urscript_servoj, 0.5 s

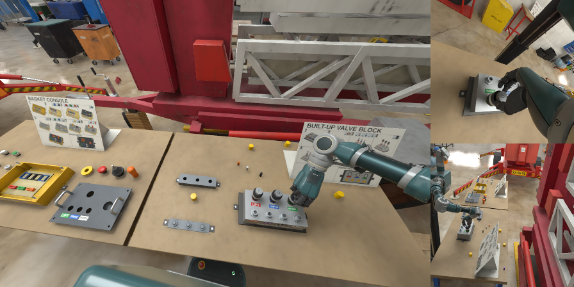R joints 83 61 -105 96 115 -91 -128, 395 -270 144, 1 1 -100, -94 35 0, 27, tips 12 25 125, 24 69 125, 5 63 124, -10 41 57, -22 41 52. Torso joints 829. Base. Camera 130 9 697, 64 13 -76, 19 -98 0
servoj([1.4547, 1.0606, -1.8289, 1.6693, 2.0048, -1.5952, -2.2394])
rq_move(184)
set_thumb([0.012, 0.025, 0.125])
set_index([0.024, 0.069, 0.125])
set_middle([0.005, 0.063, 0.124])
set_ring([-0.010, 0.041, 0.057])
set_little([-0.022, 0.041, 0.052])
set_torso([0.829])
set_base([0.000, 0.000, 0.0000])

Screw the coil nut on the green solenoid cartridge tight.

servoj([1.4570, 1.0455, -1.8299, 1.6738, 1.9872, -1.6132, -2.2550])
rq_move(174)
set_thumb([0.015, 0.024, 0.124])
set_index([0.024, 0.070, 0.125])
set_middle([0.006, 0.069, 0.125])
set_ring([-0.010, 0.040, 0.064])
set_little([-0.021, 0.039, 0.059])
set_base([0.000, 0.000, 0.0014])
